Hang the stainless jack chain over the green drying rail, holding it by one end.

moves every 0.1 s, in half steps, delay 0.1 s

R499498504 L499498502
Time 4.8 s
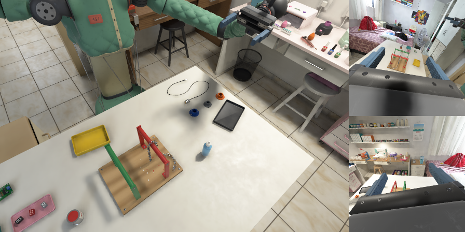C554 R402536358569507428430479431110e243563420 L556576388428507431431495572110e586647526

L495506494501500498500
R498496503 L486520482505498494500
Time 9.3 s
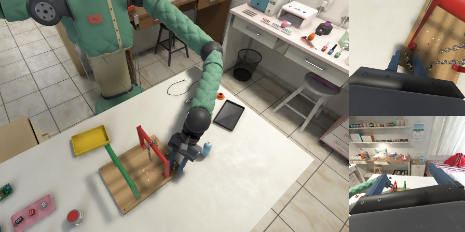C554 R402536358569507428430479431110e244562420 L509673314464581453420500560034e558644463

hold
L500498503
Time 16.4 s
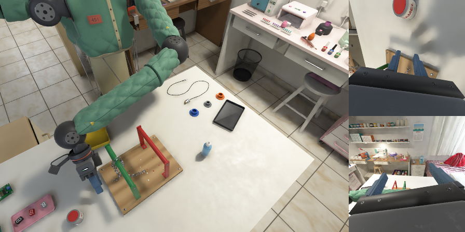C554 R402536358569507428430479431110e244560421 L445669295529581449459559570034e509613421

L469416522e483462490
L470402525e484454491
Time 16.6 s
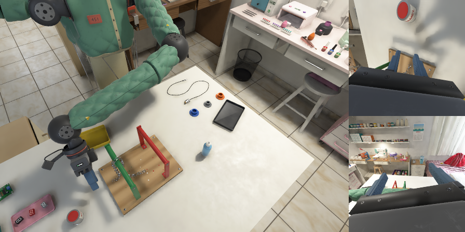C554 R401535358569507428430479431110e244560421 L442662297529581449459559570034e509610421

L474404526e483458493
L481402523e486454495
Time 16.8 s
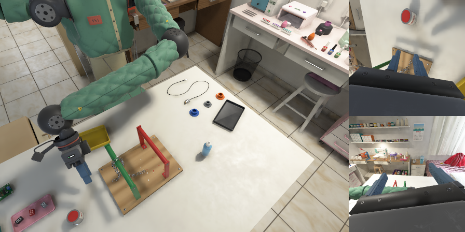C554 R401536358569507428430479431110e244561421 L439652299529581449459559570034e509605421

L484420523e485470494
L489432519e485476494
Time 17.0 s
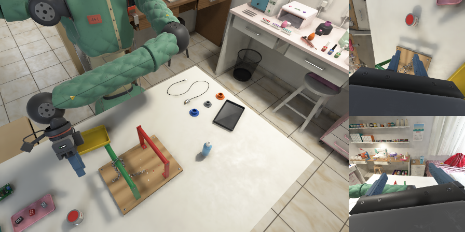C554 R401535358569507428430479431110e244560421 L437643301529581449459559570034e509599421

L491444516e487476498
L495460514
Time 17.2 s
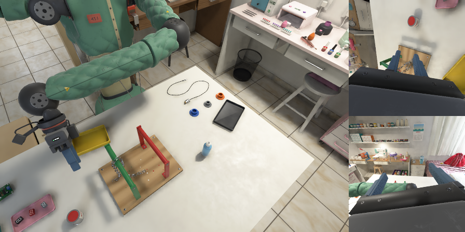C554 R401536358569507428430479431110e244560420 L435637303529581449459559570034e509596421

L496466509
hold
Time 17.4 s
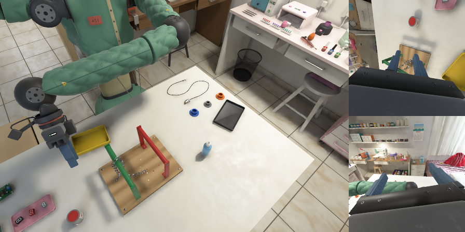C554 R401536358569507428430479431110e244561421 L435633304529581449459559570034e509593421

hold
R500498503 L500498503
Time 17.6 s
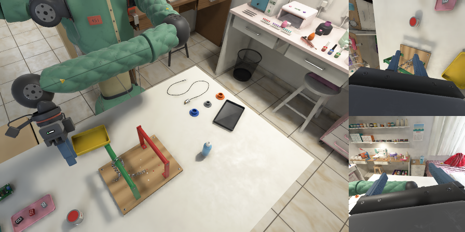C554 R401535358569507428430479431110e244560421 L435632304529581449459559570034e509592421

hold
hold
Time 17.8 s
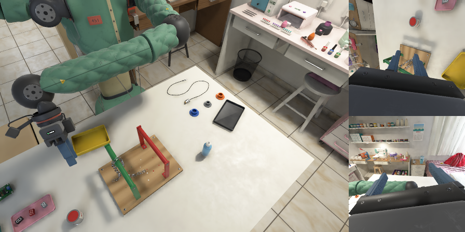C554 R401536358569507428430479431110e244561421 L435632304530581449459559570034e509592421

hold
hold
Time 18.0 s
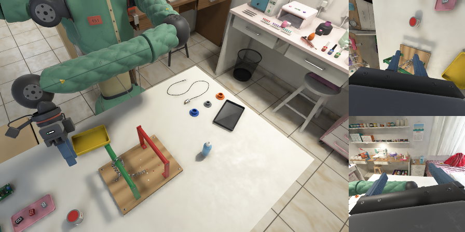C554 R401536358569507428430479431110e244561421 L434632304529581449459559570034e509592421

hold
hold
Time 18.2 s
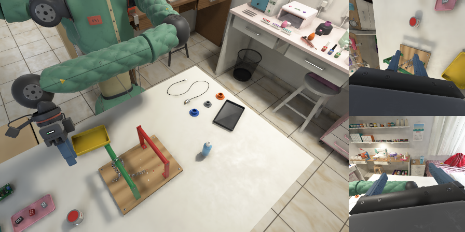C554 R401536358569507428430479431110e244561421 L434632304529581449459559570034e509592421

hold
hold
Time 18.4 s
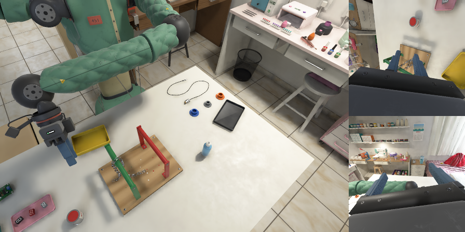C554 R401536358569507428430479431110e244561421 L435632304529581449459559570034e509592421

done
